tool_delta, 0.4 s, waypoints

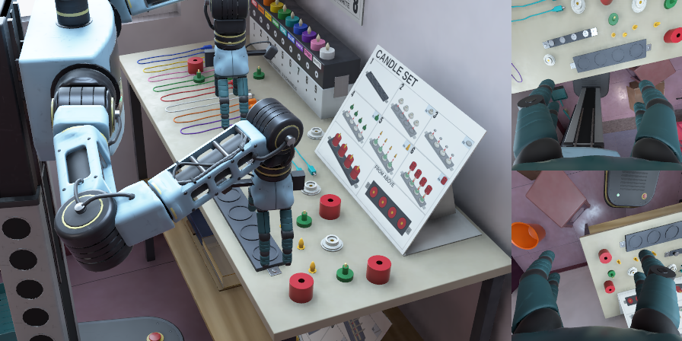R 23 807 1018, -2 99 12, -16 -12 98, 112, tips 19 -66 131, 19 66 131, -19 66 131, -19 -66 131. L -48 746 1339, 0 100 0, 14 0 -99, 112, tips 19 66 131, 19 -66 131, -19 -66 131, -19 66 131. Base. Camera 1015, 0 56 83, 100 0 0

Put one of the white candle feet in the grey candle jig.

R463538540506500501500r500500500 L500500500500500500500 B500500500
